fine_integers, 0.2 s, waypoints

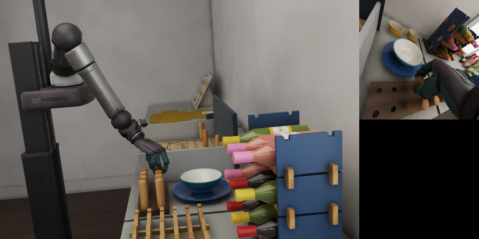R 432 -311 105, 9 -5 -99, 87 -49 10, 18, tips 15 30 124, 24 63 125, 6 63 125, -10 40 64, -21 39 57. Base. Camera 497 -1664 556, 2 98 -19, 100 -4 -8
43167,-31054,10546,26393,15381,801,1821,1531,2994,12385,2373,6327,12513,623,6303,12492,-958,3988,6395,-2100,3894,5750,0,0,0

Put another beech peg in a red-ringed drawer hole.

43233,-30888,15056,26239,15523,820,321,1604,4256,12052,2287,5677,12333,616,5711,12276,-958,3987,6107,-2021,3958,5397,-5,8,-1
